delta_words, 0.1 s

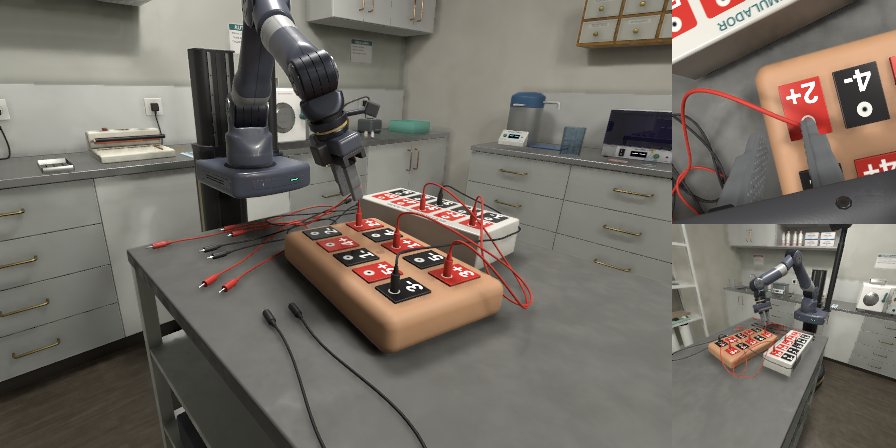R 32 191 723, 31 93 18, 52 -1 -86, 31. Base. Camera 1170, 1 34 94, 100 -2 0

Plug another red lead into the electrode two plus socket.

R up 2 away 15 tipnear 2 cw 8 tipleft 3 close 1 B500500500
